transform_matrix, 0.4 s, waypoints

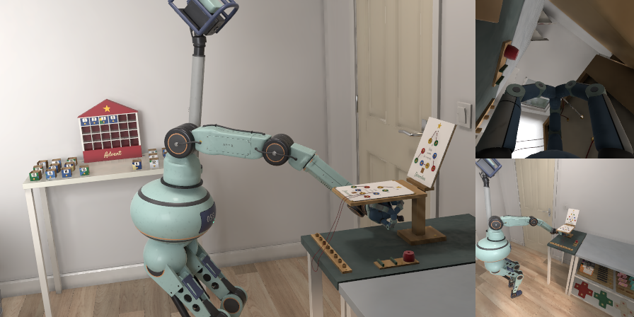R 765 -206 910, 53 -83 17, -9 15 98, 0, tips 0 -5 133, 6 4 133, -6 4 133. Base. Camera 901 -1901 1517, -34 91 -24, 94 34 -7
matrix: 0.843 -0.094 0.529 0.765 0.538 0.147 -0.830 -0.206 0.000 0.985 0.175 0.910; gripper: 0.000; thumb: 0.000 -0.005 0.133; index: 0.006 0.004 0.133; middle: -0.006 0.004 0.133
base: 0.000 0.000 0.000

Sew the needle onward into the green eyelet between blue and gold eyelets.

matrix: 0.843 -0.094 0.529 0.764 0.538 0.148 -0.830 -0.208 0.000 0.985 0.175 0.913; gripper: 0.001; thumb: 0.000 0.006 0.125; index: -0.008 -0.005 0.121; middle: 0.009 -0.005 0.120
